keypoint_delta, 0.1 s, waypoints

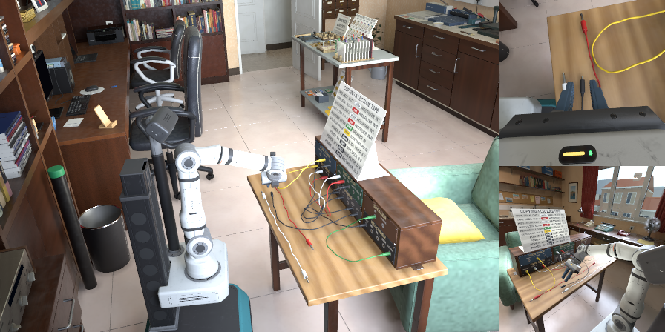R 36 1042 1778, -7 77 64, 99 -1 12, 26. Camera 1862, -3 47 88, 100 7 0

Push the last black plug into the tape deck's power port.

R499504502501500500501499500
